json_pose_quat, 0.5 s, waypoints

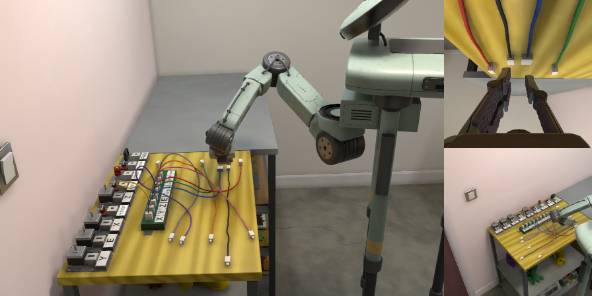R 622 -65 58, 22 -73 -65, 96 29 0, 23. Base. Camera 155 1284 754, 30 -86 -42, -95 -31 -5
{"arm": {"position": [0.622, -0.065, 0.058], "rotation": [0.336, 0.541, 0.729, -0.252], "gripper": 0.023}, "base": [0.000, 0.000, 0.000]}

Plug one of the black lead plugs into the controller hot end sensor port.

{"arm": {"position": [0.642, -0.064, 0.036], "rotation": [0.337, 0.540, 0.728, -0.255], "gripper": 0.019}}
